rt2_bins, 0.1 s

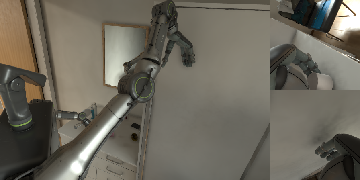R 708 48 879, 0 0 -100, 100 0 0, 114, tips 18 -13 147, 25 124 148, 5 125 149, -15 125 145, -33 123 122. L 397 606 37, 37 17 -91, -42 91 0, 34, tips 18 -31 147, 29 -84 149, 8 -82 148, -11 -49 67, -25 -48 61. Camera 223 -546 1058, 39 82 -41, 92 -40 7

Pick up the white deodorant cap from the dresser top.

0 128 128 128 128 128 128 0 128 128 128 128 128 128 128 128 128 128 128 128 128 128 128 128 128 145 128 128 128 212 128 128 128 128 128 128 128 128 128 128 128 128 128 128 128
